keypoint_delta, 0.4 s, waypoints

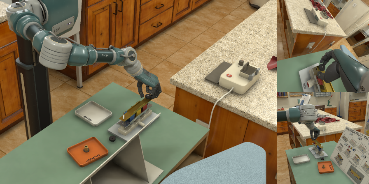R 98 1083 1448, -1 100 0, 100 1 5, 29, tips 14 25 124, 23 69 125, 6 68 125, -10 41 60, -21 39 55. Base. Camera 2045, 3 59 80, 100 -5 0

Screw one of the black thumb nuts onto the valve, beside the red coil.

R501499497511500483490499522t499501500i500500500m500500500r500499503l500500503 B500500500
